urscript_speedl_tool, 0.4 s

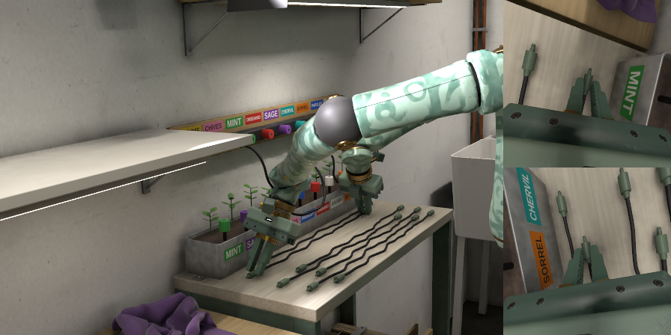R 298 485 1766, 17 88 44, 82 12 -57, 13. L -12 483 1320, -40 88 -27, -81 -20 55, 13. Base. Camera 1362, -1 20 98, 100 4 0

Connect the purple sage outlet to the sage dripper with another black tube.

speedl(in_tool([0.002, 0.008, -0.005, -0.15, 0.01, -0.07]), a=5) # right
rq_move(231) # right
speedl(in_tool([0.004, -0.013, -0.007, 0.20, 0.01, 0.10]), a=5) # left
rq_move(232) # left
set_base([0.000, 0.000, 0.000])
